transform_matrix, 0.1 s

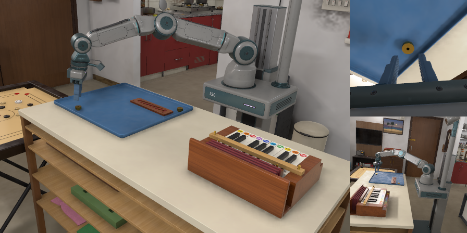R 682 -400 69, 9 -10 -99, 70 71 0, 35. Base. Camera 1388 765 551, -69 -60 -39, -67 74 4
matrix: -0.707 0.702 0.091 0.682 0.695 0.713 -0.096 -0.400 -0.132 -0.005 -0.991 0.069; gripper: 0.035
base: 0.000 0.000 0.000

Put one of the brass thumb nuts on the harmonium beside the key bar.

matrix: -0.708 0.701 0.083 0.681 0.695 0.713 -0.093 -0.400 -0.124 -0.009 -0.992 0.048
